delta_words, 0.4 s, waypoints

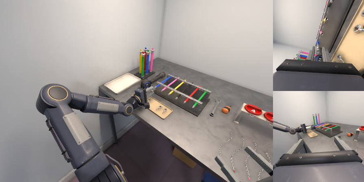R 312 402 179, -25 7 96, 97 3 25, 110. L 93 473 605, 69 2 72, 13 98 -15, 24. Camera 547, 0 62 78, 100 0 0

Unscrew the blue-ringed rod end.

R right 0 tipaway 0 L right 0 tipaway 8 tipleft 8 close 9
